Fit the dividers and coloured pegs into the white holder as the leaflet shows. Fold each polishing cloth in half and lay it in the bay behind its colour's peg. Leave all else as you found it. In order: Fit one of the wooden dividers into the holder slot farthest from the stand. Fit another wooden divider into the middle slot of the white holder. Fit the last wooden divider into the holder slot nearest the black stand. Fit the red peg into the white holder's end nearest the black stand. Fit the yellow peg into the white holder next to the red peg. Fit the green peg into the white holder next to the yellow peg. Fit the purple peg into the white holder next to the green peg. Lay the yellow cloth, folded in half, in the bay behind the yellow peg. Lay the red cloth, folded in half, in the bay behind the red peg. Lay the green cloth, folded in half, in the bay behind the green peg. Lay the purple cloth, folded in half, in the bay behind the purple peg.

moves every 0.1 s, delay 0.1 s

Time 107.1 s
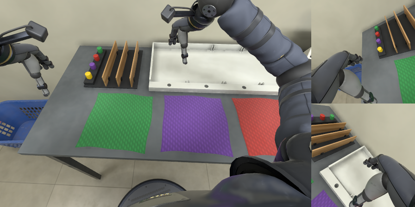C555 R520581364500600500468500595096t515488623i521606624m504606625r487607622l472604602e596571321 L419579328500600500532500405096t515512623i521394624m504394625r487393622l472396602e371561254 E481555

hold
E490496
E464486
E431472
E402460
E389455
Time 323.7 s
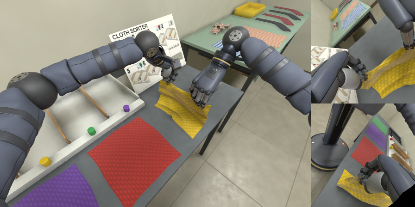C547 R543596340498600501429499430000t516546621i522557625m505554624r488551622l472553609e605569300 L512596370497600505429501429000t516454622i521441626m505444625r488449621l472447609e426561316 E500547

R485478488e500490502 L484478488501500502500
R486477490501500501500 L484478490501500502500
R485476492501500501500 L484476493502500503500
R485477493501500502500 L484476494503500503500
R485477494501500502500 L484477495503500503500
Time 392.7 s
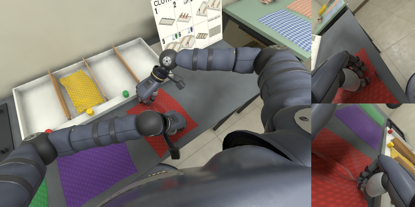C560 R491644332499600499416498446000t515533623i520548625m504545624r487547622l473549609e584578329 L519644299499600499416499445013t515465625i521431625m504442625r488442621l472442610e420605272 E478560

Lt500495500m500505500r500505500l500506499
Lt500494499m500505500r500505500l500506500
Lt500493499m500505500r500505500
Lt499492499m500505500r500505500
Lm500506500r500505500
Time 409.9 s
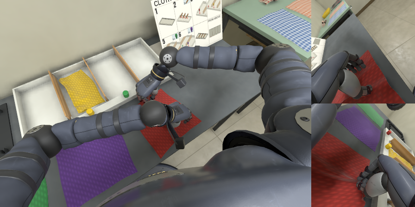C560 R491640332498600499416498446000t516533623i520548625m504545624r487547622l473549609e585577329 L522639305502600502416502445047t515484624i521422625m504422625r487421622l473419609e422602276 E478560

R500490500 L491503494
R500492500 L493502496
R500494500 L495502498
L497501499
L499500499
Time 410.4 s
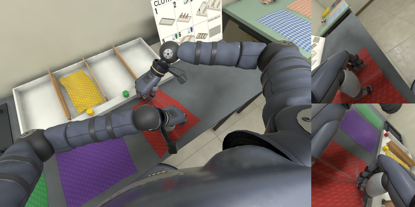C560 R491635332498600499416498446000t516533623i520548625m504545624r487547622l473549609e586575329 L518640302501600501416502445049t515485624i521421625m504421625r487421622l473419609e418603274 E478560

hold
hold
L503501501t500499500r500502500l500502500
L505502503t500495500i500502500m500501500r500505500l500505500
L506503502t500496500i500503500m500503500r500504500l500503500
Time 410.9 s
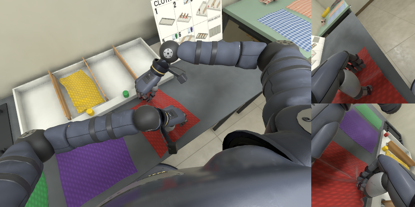C560 R491635332499600499416498446000t516533623i520548625m504545624r487547622l473549609e586575329 L518641302501600501416502445048t515485624i521421625m504421625r487422622l473420609e418603274 E478560

L505504501i500501500m500501500r500503500l500503500
L503505501t501494500i500504500m500502500
L501505501t500501500i500501500m500499500r500503500l500503500
L500505500t500496500i500503500m500501500r500503500l500503500
L500504500t500501500m500503500r500500499l500500499
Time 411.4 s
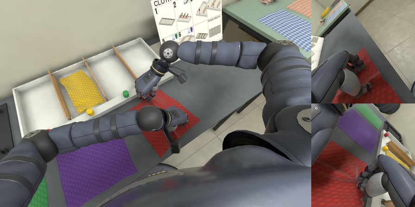C560 R491635332498600499416498446000t516533623i520548625m504545624r487547622l473549609e586575329 L520643303501600501416502446040t515480624i521425625m504423625r487427622l472424609e420604274 E478560

Lt500497500m500501500r500502500l500502500
L500502500t500493499i500504500m500501500l500502500
Lt501489498i500505499m500501500r500503500
Lm500502500l500502500
Lt501493499r500502500l500502500
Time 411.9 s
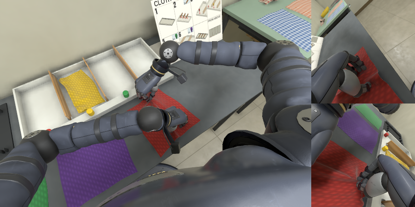C560 R491635332499600499416498446000t516533623i520548625m504545624r487547622l473549609e586575329 L520644303501600501416502446032t515475624i521430625m504425625r487429622l472427609e421604274 E478560

Lt500499500r500502500l500502500
Li500500501m500501500r500502500l500502500
Lt500502501i500499501r500502500l500502500
Lt500503501
hold
Lt500502501i500499500m500501500r500501500l500501500
Lt500497500i500502500m500502500
L499501500t500494499i500504499m500503500r500501500l500501500
Lt500494499m500503500r500501500l500501500
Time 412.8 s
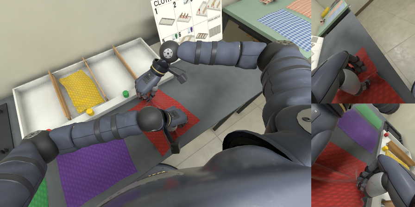C560 R491635332498600499416498446000t516533623i520548625m504545624r487547622l473549609e586575329 L520644303501600501416502446026t516471624i521431625m504428625r487433622l472431609e421604273 E478560

Lt500494498i500504499r500502500l500502500
Lt500495499i500503500m500502500r500502500
Lt500496499m500502500r500502500l500502500
hold
Li500503500m500502500r500502500l501502500
